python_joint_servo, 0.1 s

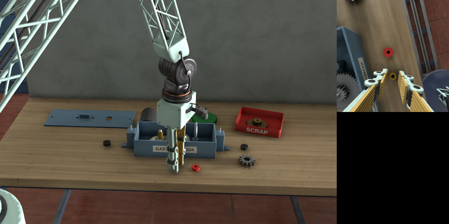R joints 52 39 122 -1 20 -118, 427 -503 31, 0 0 -100, -92 38 0, 31. Torso joints 150. Base. Camera -731 -521 884, 87 3 -50, 4 -100 1
arm.servo_j([0.901, 0.674, 2.127, -0.010, 0.341, -2.067])
arm.gripper.move(0.031)
torso.move(0.150)
base.move(0.000, 0.000, 0.000)

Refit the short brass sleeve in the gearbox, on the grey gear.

arm.servo_j([0.900, 0.679, 2.131, -0.009, 0.330, -2.068])
